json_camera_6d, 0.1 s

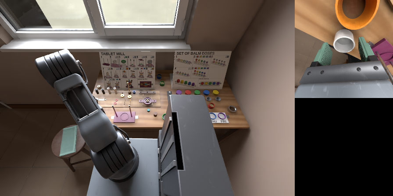R -329 136 851, 0 58 81, 68 -59 42, 68. Base. Head -89 54. Camera 1547, 0 -58 -81
{"arm": {"position": [-0.329, 0.136, 0.851], "rotation": [-0.730, -0.557, 0.397, 0.684, -0.593, 0.425], "gripper": 0.068}, "base": [0.000, 0.000, 0.000], "head": [-1.550, 0.948]}

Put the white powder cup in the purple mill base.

{"arm": {"position": [-0.329, 0.145, 0.863], "rotation": [-0.731, -0.557, 0.395, 0.683, -0.595, 0.424], "gripper": 0.068}, "base": [0.000, 0.000, 0.001], "head": [-1.549, 0.948]}
